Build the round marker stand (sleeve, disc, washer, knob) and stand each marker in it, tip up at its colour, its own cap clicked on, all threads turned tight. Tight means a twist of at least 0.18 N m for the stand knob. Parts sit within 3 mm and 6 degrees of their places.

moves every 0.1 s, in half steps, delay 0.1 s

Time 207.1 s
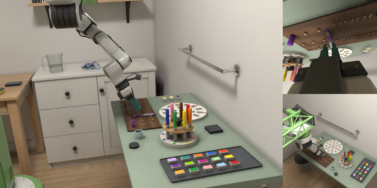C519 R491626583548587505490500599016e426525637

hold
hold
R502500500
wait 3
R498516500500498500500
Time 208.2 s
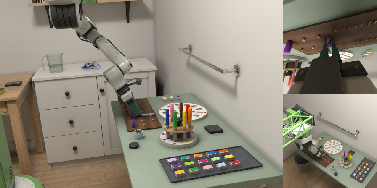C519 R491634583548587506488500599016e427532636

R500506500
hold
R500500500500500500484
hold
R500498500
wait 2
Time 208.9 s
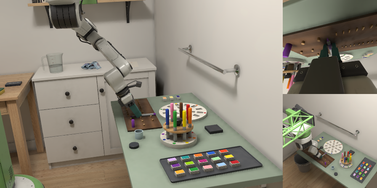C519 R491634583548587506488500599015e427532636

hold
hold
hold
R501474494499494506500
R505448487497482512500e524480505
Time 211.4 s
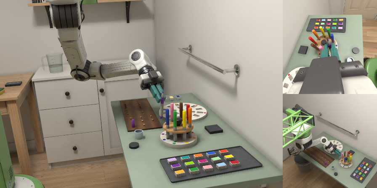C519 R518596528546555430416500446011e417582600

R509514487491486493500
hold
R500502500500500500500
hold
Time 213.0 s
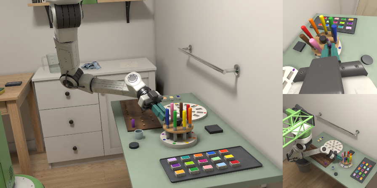C519 R520615525555548432422501438011e411585595

hold
R500500500500500500510
R500500500500500500508
hold
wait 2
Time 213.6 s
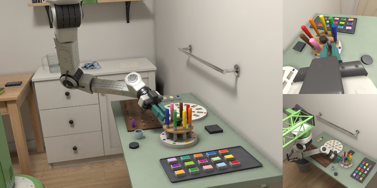C519 R520615525555548432422501438021e411585595

hold
R500484500
R500456500
R500428500
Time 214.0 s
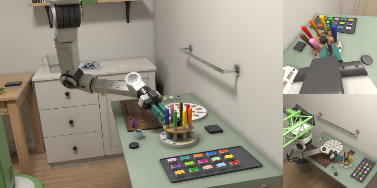C519 R520612525555548432422501438019e411584596

R496410502502502502500e515494514
R481420512513508509504e525486525
R459450528528518521500
R441488542541526527500
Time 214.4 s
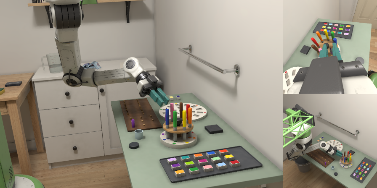C519 R517596527549556433419501441019e417580603

R432518549547530527500
R430538553549532527500
R432550553552532524500
R434558555554532520500
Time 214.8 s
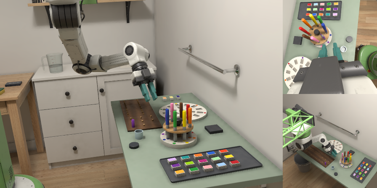C519 R503600538522584450408501460023e427567617

R433562557556530518500
R438566556553528516500
R444566550547526511500
R458562538538522506500
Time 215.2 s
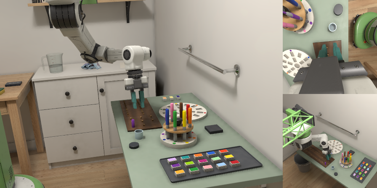C519 R489614550503599484402500482023e436557624

R475552523524514505500
R489536513512506503500
R496516504
R498504500
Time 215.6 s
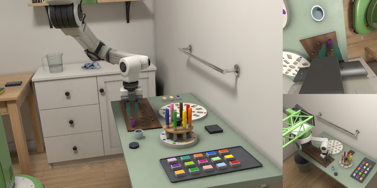C519 R484624554500600500400500491023e439557623

R498500500500500500500
hold
R500508498
R502524496
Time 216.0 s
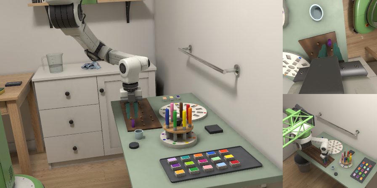C519 R484625554500600500400500491023e439557623

R500534496e493518489
R500536498
R500526500
R500512500
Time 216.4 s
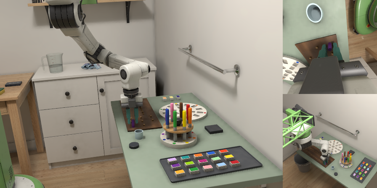C519 R484632554500600500400500490023e438560621

hold
hold
R500498500500500500477
hold
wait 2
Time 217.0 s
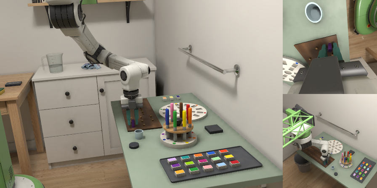C519 R484632554500600500400500490021e438560621

hold
hold
hold
hold
R502474498500502500500
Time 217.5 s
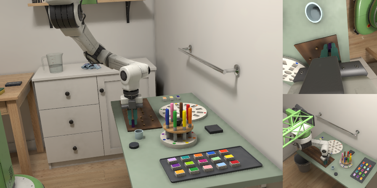C519 R484632554500600500400500490013e438560621

R507448493500508500500
R524430480500526500500
R542422466500544500500
R555422456500556500500
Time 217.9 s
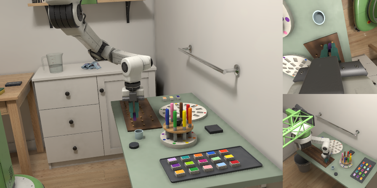C519 R489618550500600500400500509013e449555622

R562428448500564500500
R564434447500566500500
R564440447500566500500
R564446449500566498500
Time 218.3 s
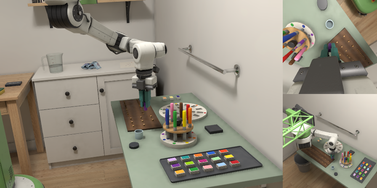C519 R503604539500600501416499555013e474545616

R564452449500566500500
R562460448498566500500
R559472452498562500500
R546494463500548498500
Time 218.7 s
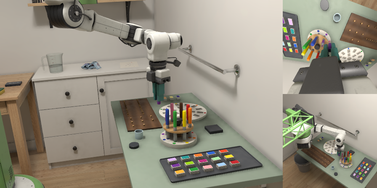C519 R516595528499600500452500588013e491535606

R529512475500532498500
R513514489
R504506498498504500500
R500500500
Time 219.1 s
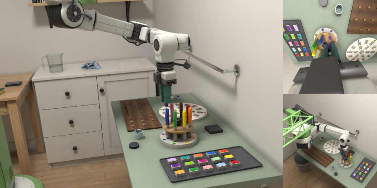C519 R520597525500600500465500594013e494535603

hold
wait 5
R498504502
R498512504
R500526502502500502500
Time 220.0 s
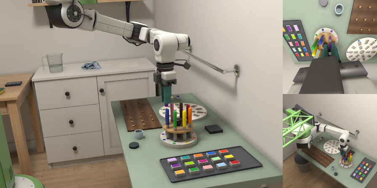C519 R520598525500600500465500594013e493536603

R500538502
R500536500500500500500
R500528500
R500522500
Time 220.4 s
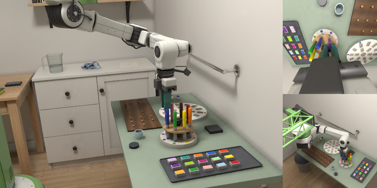C519 R520605525499600500465500594013e492540602

R500518500
R498514502
R498514502
hold
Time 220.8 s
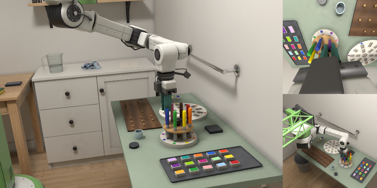C519 R520606525500600500465500594013e492540602

hold
R498502500
R498490500
R500488500
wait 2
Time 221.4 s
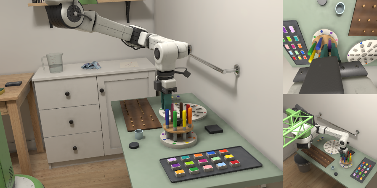C519 R520605525500600500465500594013e492539602

hold
R498504500
R498510500500500500510
hold
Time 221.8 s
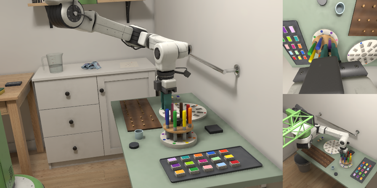C519 R520606525500600500465500594013e492540602

hold
hold
hold
hold
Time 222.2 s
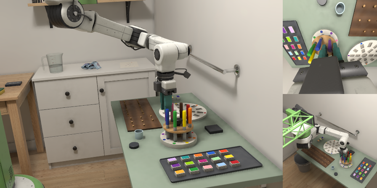C519 R520606525499600500465500594023e492540602

R500498500
R500486500
R500472500
R500468500
R500474500
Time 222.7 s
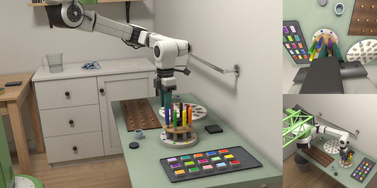C519 R520602525500600500465500594023e492538603

R500484500
hold
hold
R498500500500500498477
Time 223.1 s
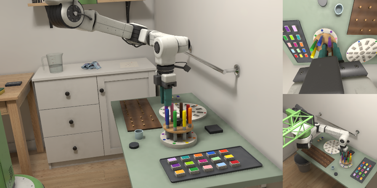C519 R520600525500600500465500594023e493537603

hold
R500500500500500500500
hold
hold
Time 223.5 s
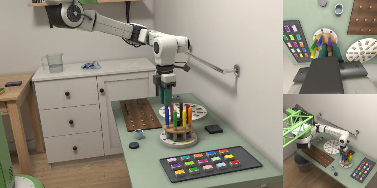C519 R520600525500600500465500594013e493537603

hold
hold
hold
hold
R500508500
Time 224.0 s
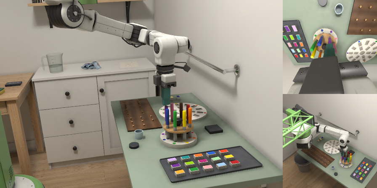C519 R520600525500600500465500594000e493537603

R500516500
R500518500
R500516500
R498524500
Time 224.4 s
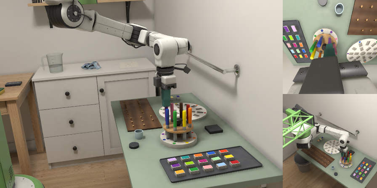C519 R520601525500600500465500594000e492538603

R498528502
R498530502
hold
hold
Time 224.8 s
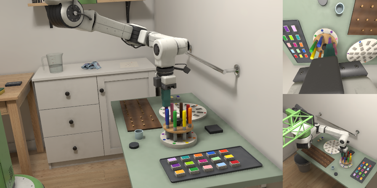C519 R520601525501600500465500594000e492538603

R498516502
R498504502
R500492500
R500478500
R500456500e510470503
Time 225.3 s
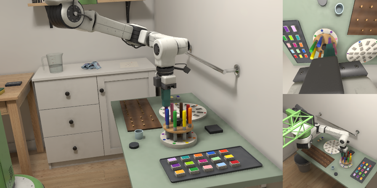C519 R520600525500600500465500594000e493537603

R500438500500500500540
R500426500500500500540
R498424500500500500540
R498428498500500500540
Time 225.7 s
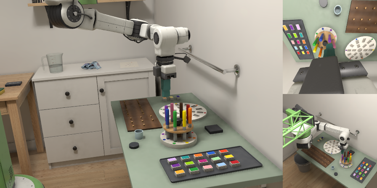C519 R520587525500600500465500594000e495529604

R498440498500500500540
R500466500500500500540
R500488500500500500537
hold
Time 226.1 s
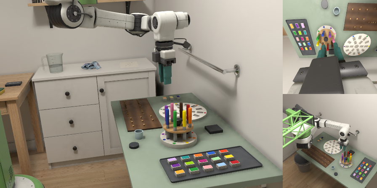C519 R520576525501600500465500594036e496525604

R500500500
hold
hold
R500502500
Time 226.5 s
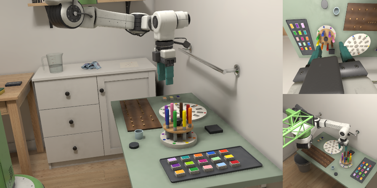C519 R520576525500600500465500594060e496525604

hold
hold
hold
hold
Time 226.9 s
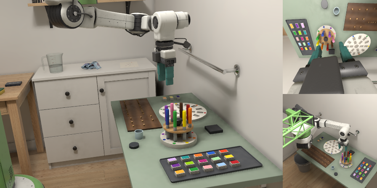C519 R520577525500600500465500594060e496525604

hold
hold
hold
hold
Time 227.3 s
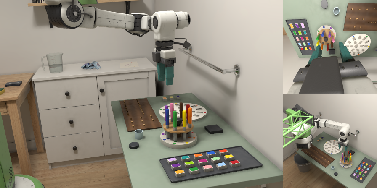C519 R520577525500600500465500594060e496525604

hold
hold
hold
hold
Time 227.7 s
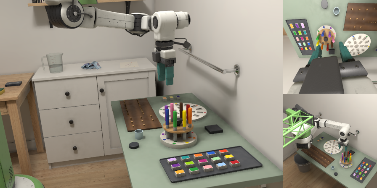C519 R520577525500600500465500594060e496525604

done
